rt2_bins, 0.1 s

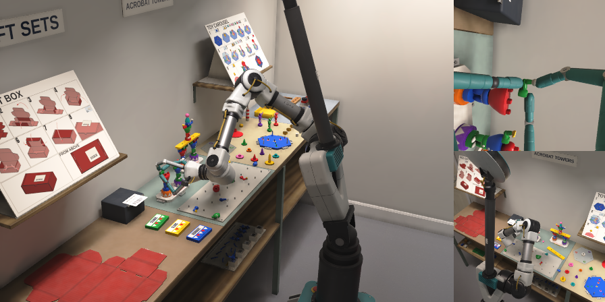R 727 123 119, 99 1 -16, 16 -38 91, 20, tips 0 -17 166, 14 8 167, -14 8 167. Camera -228 1682 1002, 35 -84 -40, -92 -39 0

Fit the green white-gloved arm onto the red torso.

0 128 128 127 127 130 128 249 128 128 128 128 128 128 128 128 128
